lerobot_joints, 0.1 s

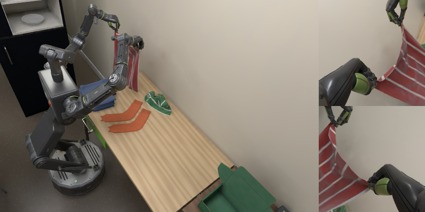R joints 130 18 -92 70 89 -62 24, 593 -6 1353, 43 1 -90, 76 53 37, 0, tips 15 47 124, 23 53 127, 4 49 124, -13 47 121, -28 49 110. L joints 98 35 -28 75 62 -97 -12, 576 280 1357, 43 2 -90, -77 54 -35, 0, tips 16 -36 123, 21 -47 125, 4 -44 124, -12 -47 122, -27 -49 110. Torso joints 424. Base. Camera -173 -1160 2217, 48 51 -72, 81 -57 14
{"right_j1.pos": 129.9, "right_j2.pos": 17.9, "right_j3.pos": -92.4, "right_j4.pos": 70.2, "right_j5.pos": 88.6, "right_j6.pos": -61.5, "right_j7.pos": 23.7, "right_grip.pos": 0, "right_thumb_x.pos": 14.9, "right_thumb_y.pos": 46.8, "right_thumb_z.pos": 123.6, "right_index_x.pos": 22.7, "right_index_y.pos": 53.3, "right_index_z.pos": 126.5, "right_middle_x.pos": 4.0, "right_middle_y.pos": 49.0, "right_middle_z.pos": 124.2, "right_ring_x.pos": -12.6, "right_ring_y.pos": 46.8, "right_ring_z.pos": 121.4, "right_little_x.pos": -27.9, "right_little_y.pos": 49.2, "right_little_z.pos": 109.6, "left_j1.pos": 98.2, "left_j2.pos": 35.1, "left_j3.pos": -27.8, "left_j4.pos": 74.9, "left_j5.pos": 62.1, "left_j6.pos": -96.9, "left_j7.pos": -11.9, "left_grip.pos": 0, "left_thumb_x.pos": 16.3, "left_thumb_y.pos": -36.4, "left_thumb_z.pos": 123.0, "left_index_x.pos": 20.8, "left_index_y.pos": -47.0, "left_index_z.pos": 124.5, "left_middle_x.pos": 3.6, "left_middle_y.pos": -44.3, "left_middle_z.pos": 124.3, "left_ring_x.pos": -12.4, "left_ring_y.pos": -47.1, "left_ring_z.pos": 121.9, "left_little_x.pos": -27.2, "left_little_y.pos": -49.2, "left_little_z.pos": 109.6, "t1.pos": 423.7, "forward.pos": 0.0, "left.pos": 0.0, "turn_left.pos": 0.0}

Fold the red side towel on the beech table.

{"right_j1.pos": 129.7, "right_j2.pos": 18.3, "right_j3.pos": -92.6, "right_j4.pos": 71.2, "right_j5.pos": 88.0, "right_j6.pos": -61.2, "right_j7.pos": 24.5, "right_grip.pos": 0, "right_thumb_x.pos": 19.9, "right_thumb_y.pos": 81.9, "right_thumb_z.pos": 102.4, "right_index_x.pos": 18.3, "right_index_y.pos": 28.3, "right_index_z.pos": 114.4, "right_middle_x.pos": 4.9, "right_middle_y.pos": 39.7, "right_middle_z.pos": 119.1, "right_ring_x.pos": -12.6, "right_ring_y.pos": 46.7, "right_ring_z.pos": 121.4, "right_little_x.pos": -27.8, "right_little_y.pos": 49.1, "right_little_z.pos": 109.5, "left_j1.pos": 97.4, "left_j2.pos": 35.5, "left_j3.pos": -27.7, "left_j4.pos": 76.0, "left_j5.pos": 62.3, "left_j6.pos": -96.8, "left_j7.pos": -11.4, "left_grip.pos": 0, "left_thumb_x.pos": 16.8, "left_thumb_y.pos": -49.0, "left_thumb_z.pos": 118.5, "left_index_x.pos": 19.8, "left_index_y.pos": -37.8, "left_index_z.pos": 120.8, "left_middle_x.pos": 4.2, "left_middle_y.pos": -41.4, "left_middle_z.pos": 122.8, "left_ring_x.pos": -12.4, "left_ring_y.pos": -47.4, "left_ring_z.pos": 121.9, "left_little_x.pos": -27.6, "left_little_y.pos": -49.6, "left_little_z.pos": 109.6, "t1.pos": 448.5, "forward.pos": -0.1, "left.pos": 0.1, "turn_left.pos": 0.0}
